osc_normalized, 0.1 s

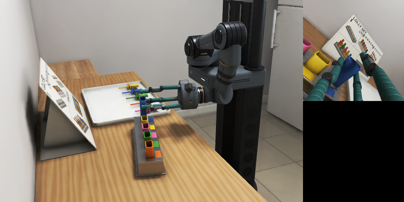R 481 259 136, 98 -21 -1, 1 1 100, 50. Base. Camera 771 1317 568, -27 -89 -37, -95 30 -4

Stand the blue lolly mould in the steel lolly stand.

[0.004, 0.003, -0.029, 0.000, 0.000, 0.000, 0.82, 0.000, 0.000, 0.000]
